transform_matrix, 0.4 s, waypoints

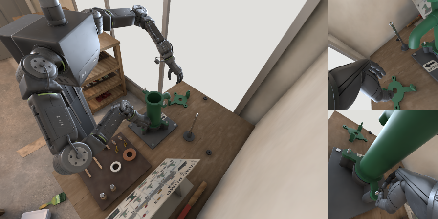R 399 -101 89, 2 -1 -100, 98 21 1, 4, tips 15 27 91, 15 50 92, 5 37 56, -8 35 50, -18 34 46. L 523 200 202, 0 0 -100, -90 43 0, 41, tips 13 -12 104, 18 -66 105, 4 -66 105, -11 -67 102, -23 -69 92. Base. Camera 527 -575 839, -3 64 -77, 99 14 7
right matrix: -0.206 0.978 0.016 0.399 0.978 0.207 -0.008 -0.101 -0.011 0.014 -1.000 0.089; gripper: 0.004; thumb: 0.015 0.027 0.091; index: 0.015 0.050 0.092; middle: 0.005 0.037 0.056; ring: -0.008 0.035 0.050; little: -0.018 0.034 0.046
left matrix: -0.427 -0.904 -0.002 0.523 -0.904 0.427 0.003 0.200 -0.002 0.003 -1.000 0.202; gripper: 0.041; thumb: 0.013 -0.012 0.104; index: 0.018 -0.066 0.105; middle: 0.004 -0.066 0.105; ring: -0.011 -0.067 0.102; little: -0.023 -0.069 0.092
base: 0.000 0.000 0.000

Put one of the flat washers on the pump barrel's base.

right matrix: -0.206 0.978 0.017 0.398 0.978 0.206 -0.008 -0.101 -0.012 0.015 -1.000 0.083; gripper: 0.001; thumb: 0.015 0.031 0.089; index: 0.016 0.045 0.089; middle: 0.006 0.037 0.056
left matrix: -0.427 -0.904 -0.002 0.523 -0.904 0.427 0.004 0.200 -0.002 0.003 -1.000 0.202; gripper: 0.042; little: -0.023 -0.069 0.091
